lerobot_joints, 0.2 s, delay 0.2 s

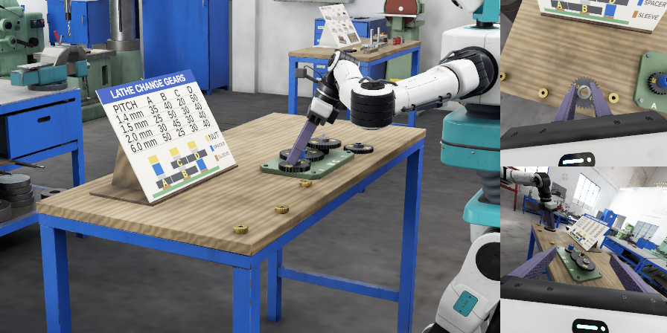R joints -13 6 35 137 96 -84 117, 366 -179 1036, 56 82 -7, 81 -54 22, 128. L joints 68 72 -65 133 -119 94 80, 436 331 959, 42 18 -89, 39 -92 0, 31. Torso joints 360. Base. Camera -395 2007 1441, 48 -84 -26, -87 -50 0
{"right_j1.pos": -12.9, "right_j2.pos": 6.4, "right_j3.pos": 35.5, "right_j4.pos": 136.8, "right_j5.pos": 96.3, "right_j6.pos": -84.2, "right_j7.pos": 116.9, "right_grip.pos": 100, "left_j1.pos": 68.1, "left_j2.pos": 71.6, "left_j3.pos": -64.6, "left_j4.pos": 132.6, "left_j5.pos": -118.7, "left_j6.pos": 93.8, "left_j7.pos": 79.8, "left_grip.pos": 24, "t1.pos": 359.8, "forward.pos": 0.0, "left.pos": 0.0, "turn_left.pos": 0.0}

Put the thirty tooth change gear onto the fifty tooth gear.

{"right_j1.pos": -13.0, "right_j2.pos": 6.3, "right_j3.pos": 35.5, "right_j4.pos": 136.7, "right_j5.pos": 96.4, "right_j6.pos": -84.2, "right_j7.pos": 116.6, "right_grip.pos": 100, "left_j1.pos": 71.7, "left_j2.pos": 60.8, "left_j3.pos": -66.4, "left_j4.pos": 129.2, "left_j5.pos": -119.1, "left_j6.pos": 97.5, "left_j7.pos": 79.4, "left_grip.pos": 0, "t1.pos": 360.7, "forward.pos": 0.0, "left.pos": 0.0, "turn_left.pos": 0.0}
